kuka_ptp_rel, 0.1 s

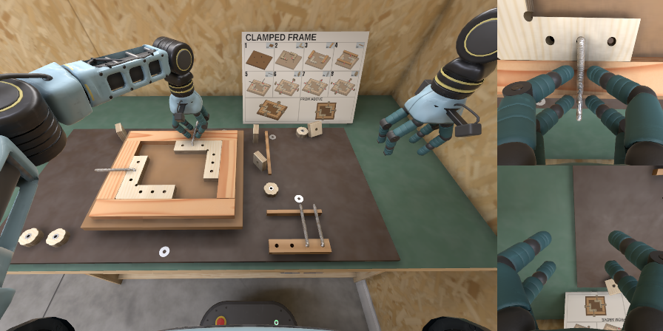R joints 119 70 -107 104 102 -97 -57, 447 -343 196, 0 0 -100, 0 100 0, 57, tips 19 -36 131, 19 36 131, -19 36 131, -19 -36 131. L joints 97 22 -106 57 103 -83 -56, 603 167 96, 0 0 -100, -1 100 0, 12, tips 19 14 130, 19 -14 131, -19 -14 130, -19 14 131. Torso joints 685. Base. Head 0 52. Camera 129 -1 528, 61 0 -79, 0 -100 0

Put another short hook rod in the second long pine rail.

R: GRIP(57.0)
L: PTP_REL {A1 0.09, A2 0.16, A3 0.01, A4 0.29, A5 -0.01, A6 -0.03, A7 0.13}
L: GRIP(16.5)
L: SET_thumb({thumb_x 0.0, thumb_y 0.5, thumb_z 1.0})
L: SET_middle({middle_x 0.0, middle_y -0.5, middle_z 1.0})
